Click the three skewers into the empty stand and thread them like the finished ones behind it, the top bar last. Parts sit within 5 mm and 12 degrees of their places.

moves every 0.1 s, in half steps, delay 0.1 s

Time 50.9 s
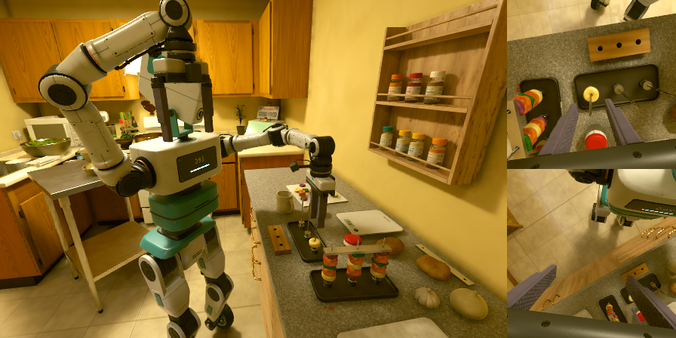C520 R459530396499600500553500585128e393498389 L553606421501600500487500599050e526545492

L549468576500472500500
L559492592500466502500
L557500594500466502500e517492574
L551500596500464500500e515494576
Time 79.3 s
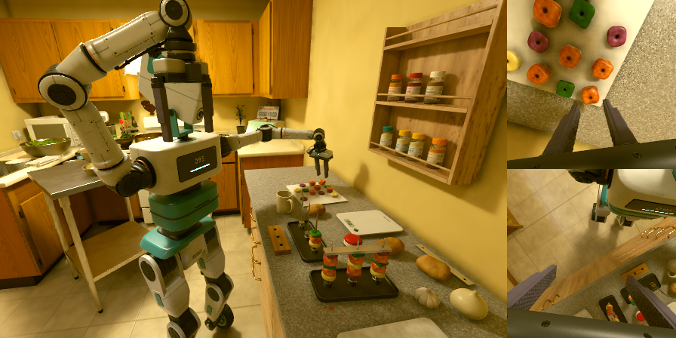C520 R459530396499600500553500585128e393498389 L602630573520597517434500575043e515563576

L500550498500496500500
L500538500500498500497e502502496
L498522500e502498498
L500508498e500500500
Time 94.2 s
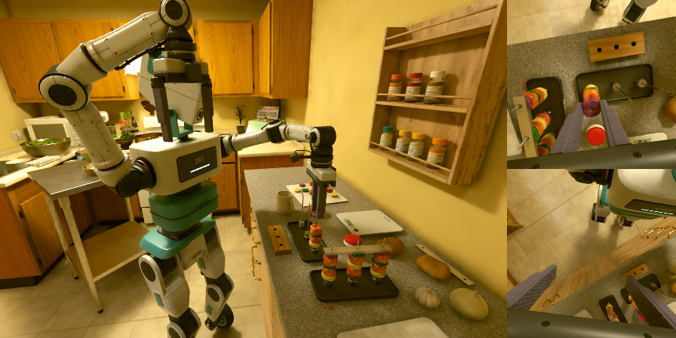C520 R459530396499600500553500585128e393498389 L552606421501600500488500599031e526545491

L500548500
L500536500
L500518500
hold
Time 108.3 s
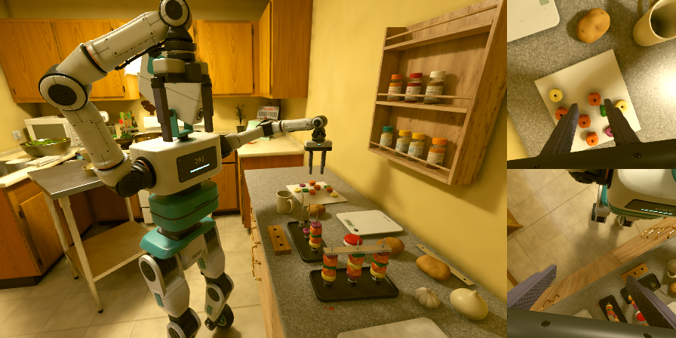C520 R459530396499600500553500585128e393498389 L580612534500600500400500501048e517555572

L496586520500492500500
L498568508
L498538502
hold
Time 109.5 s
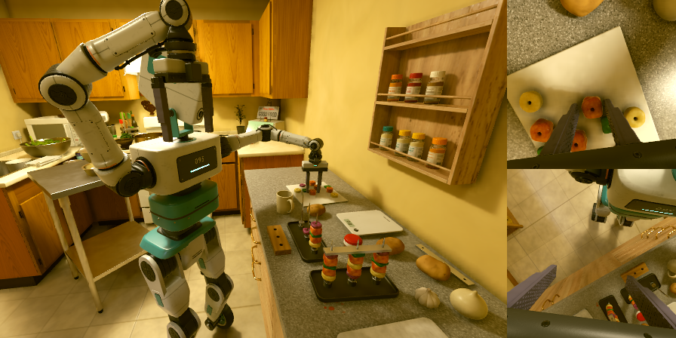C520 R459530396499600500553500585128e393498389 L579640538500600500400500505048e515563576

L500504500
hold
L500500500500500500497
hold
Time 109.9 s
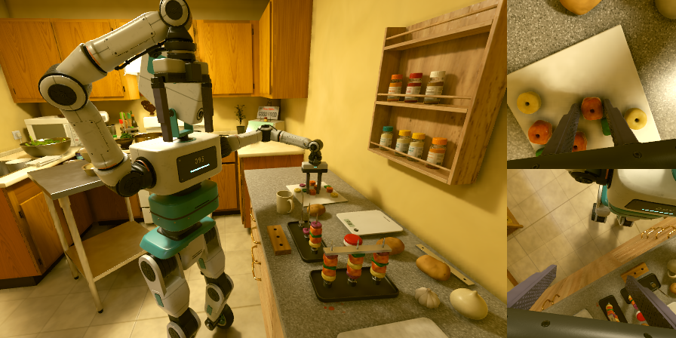C520 R459530396499600500553500585128e393498389 L579640538500600500400500505042e515563576

L500500500500500500497
hold
L500500500500500500497
hold
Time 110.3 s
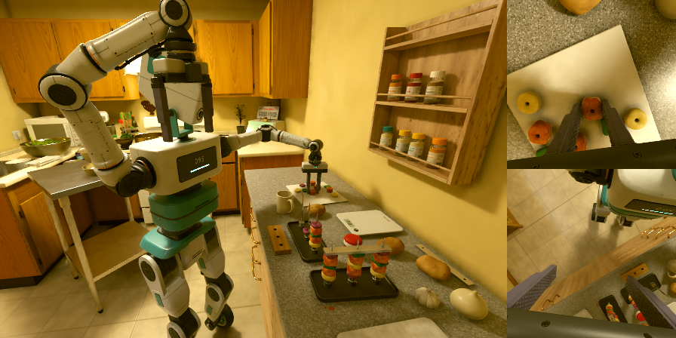C520 R459530396499600500553500585128e393498389 L579641538500600500400500505036e515563576

L500500500500500500497
L500494500
L500470500
L500442498
L498418492500502500500
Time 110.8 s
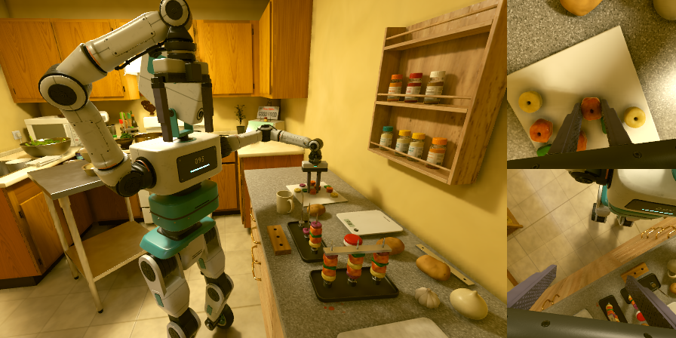C520 R459530396499600500553500585128e393498389 L579636538500600500400500505034e514562576

L494404486500506500500
L490404470500512500500
L486412454500518502500
L482424438502526502500
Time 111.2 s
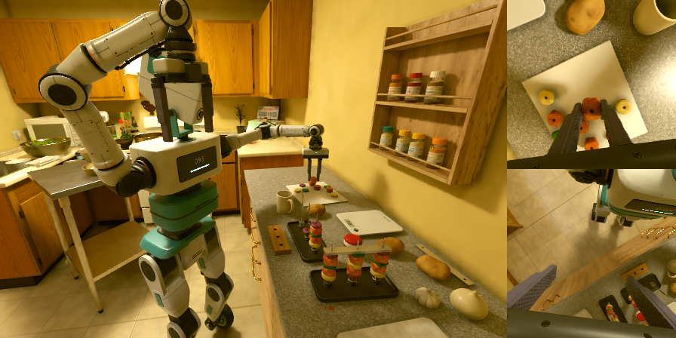C520 R459530396499600500553500585128e393498389 L578616533501600500401501511034e516558574

L479436426502530500500
L477448418500532500500e518460464
L475460416500534502500
L475468414500536502500
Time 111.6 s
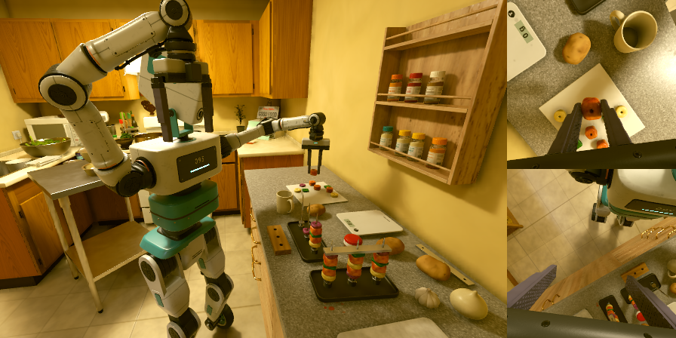C520 R459530396499600500553500585128e393498389 L573603519500600500405500531034e519552568

L475476412498536500500
L475484412498534500500
L475488414500534500500
L477492414500536500500
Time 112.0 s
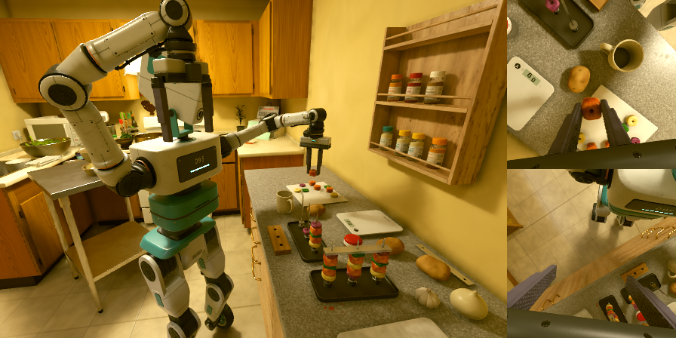C520 R459530396499600500553500585128e393498389 L567597497500600500419500558034e525544555

L475494412498536500500e516478444
L475496412498536500500e514478442
L475498414498536500500e514484438
L475500414500534502500e512488434
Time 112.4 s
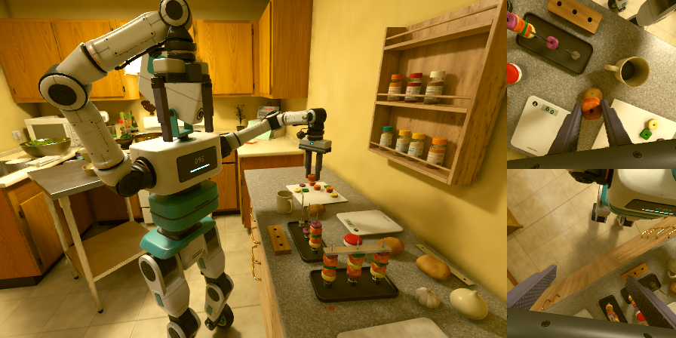C520 R459530396499600500553501585128e393498389 L562596480500600500435500576034e528541546

L475500414500534500500
L477500414498534500500
L475500414498536500500
L475500414500536500500
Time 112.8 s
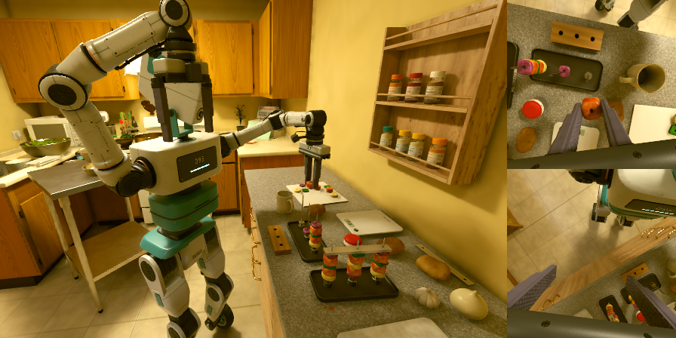C520 R459530396499600500553500585128e393498389 L556596458500600500461500592034e530539526

L477500414500534500500
L479504428498528500500
L484506448498520500500
L492506474498512500500
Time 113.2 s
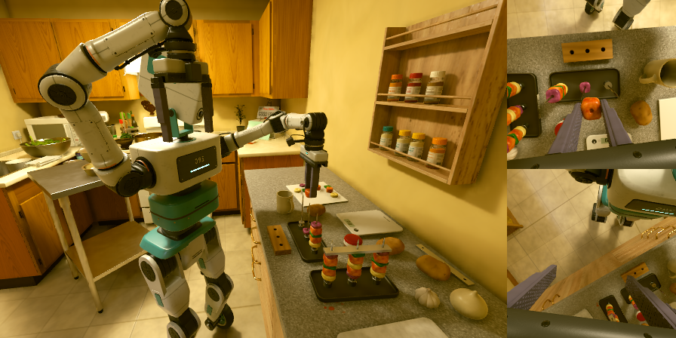C520 R459530396499600500553500585128e393498389 L550597441500600500484500599034e530539511

L498502492
hold
hold
L502512500e498494502
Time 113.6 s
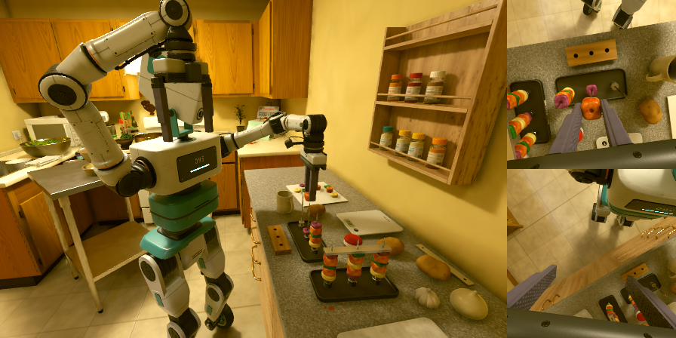C520 R459530396499600500553500585128e393498389 L550597439500600500488500599034e530540511

L502524500500498498500e502502502
L502530500e506512500
L500538502e508516502
L500560502e510524504
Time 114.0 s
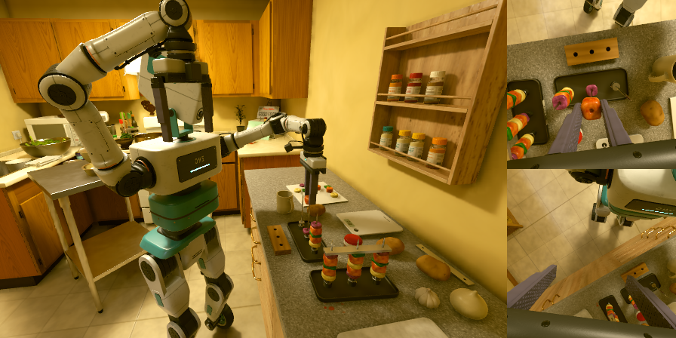C520 R459530396499600500553500585128e393498389 L550603439501600500487500599034e531541512

L500582500e512532504
L500594500
L500592500
L500572500
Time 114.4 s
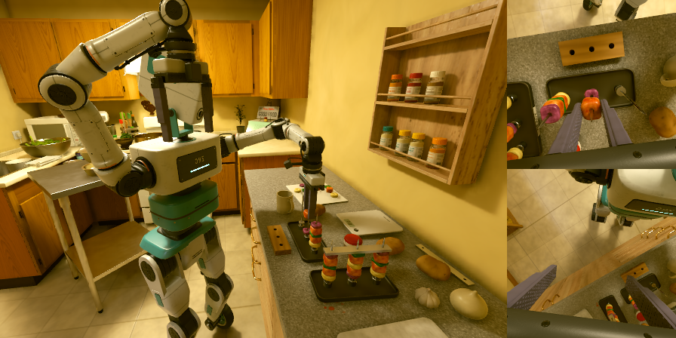C520 R459530396499600500553500585128e393498389 L550621439500600500487500599034e533549512

L500546500
L500522500
hold
L500500500
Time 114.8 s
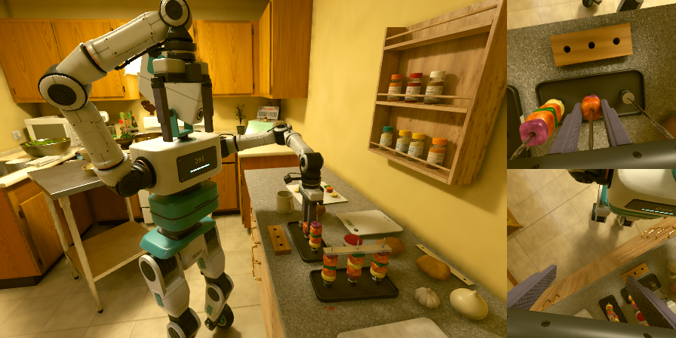C520 R459530396499600500553500585128e393498389 L550630439501600500487500599034e534552512

hold
L500500500502500500512
hold
hold
hold
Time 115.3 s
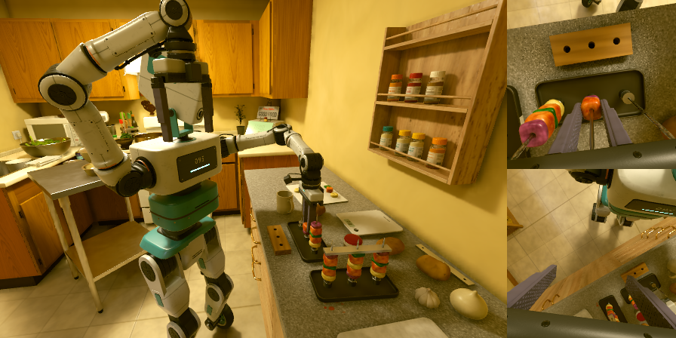C520 R459530396499600500553500585128e393498389 L550630439501600501487499599035e534552511

hold
hold
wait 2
L500468500
L500432500
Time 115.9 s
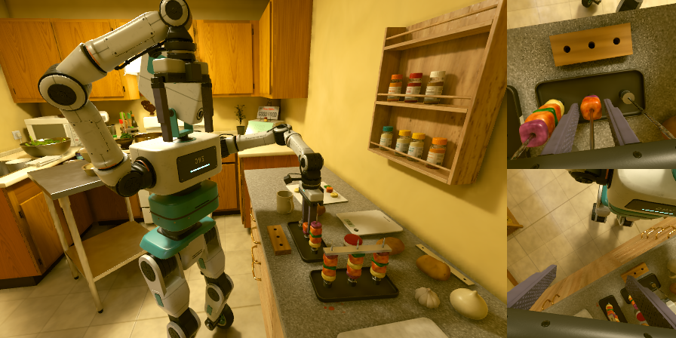C520 R459530396499600500553500585128e393498389 L550630439501600501487499599046e534552511

L500408500
L502398504500500500506
L514402516e486456508
L530418530
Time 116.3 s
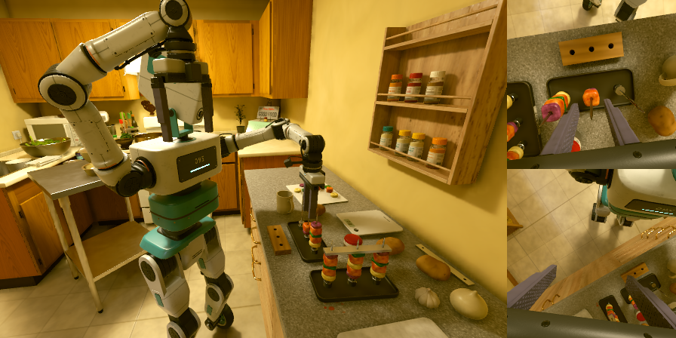C520 R459530396499600500553500585128e393498389 L551608440501600500487500599046e531542513

L552450552
L569480571
L577496579
L575500581
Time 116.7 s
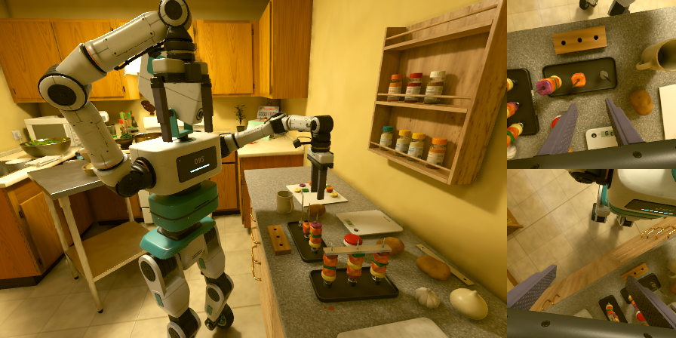C520 R459530396499600500553500585128e393498389 L563599452500600500487500599052e532542521

L569502585
L565502588e500506544
L561500592e498504544
L553498594e498506544
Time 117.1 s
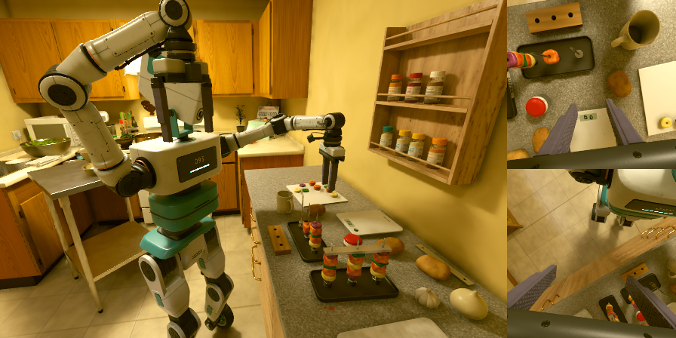C520 R459530396499600500553500585128e393498389 L579599471500600500487500599052e532544531

L543500598e496508550
L531500602e492508558
L515500606e485508570
L497500608
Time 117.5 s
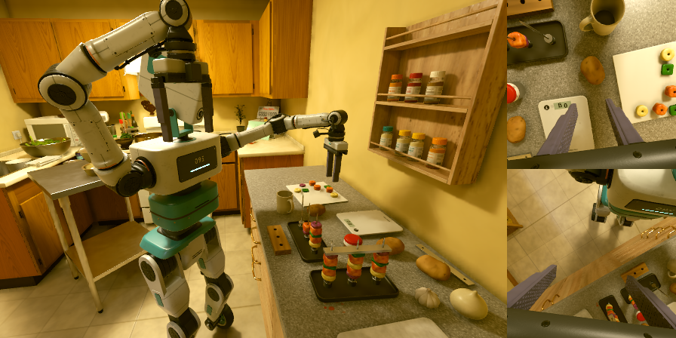C520 R459530396499600500553500585128e393498389 L587599494500600500487500599052e530546544

L479500606
L461500600
L447502594
L441508592
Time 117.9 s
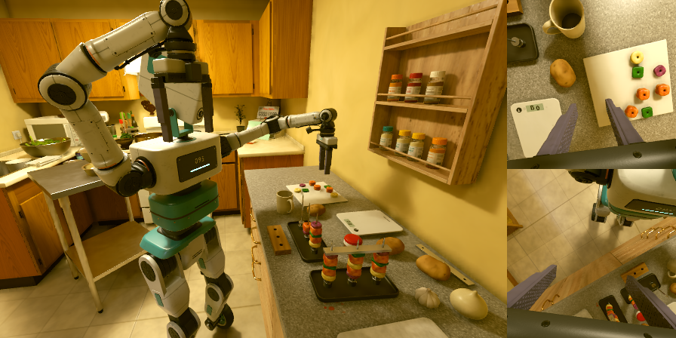C520 R459530396499600500553500585128e393498389 L581599517501600500487500599052e522551565

L439518590
L441530586
L445546578
L451564570
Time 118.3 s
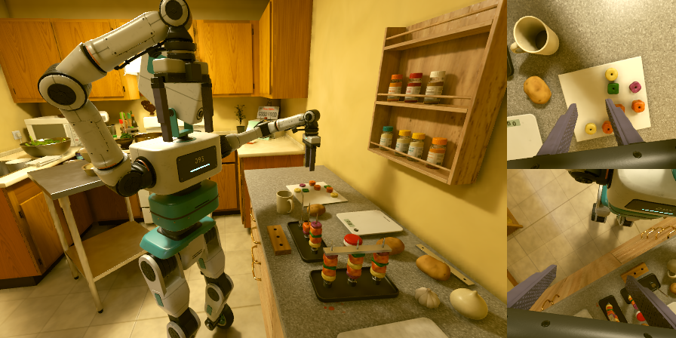C520 R459530396499600500553500585128e393498389 L568604536501600500487500599052e509562581

L462582554
L474592538
L486584522
L494568510e484518506
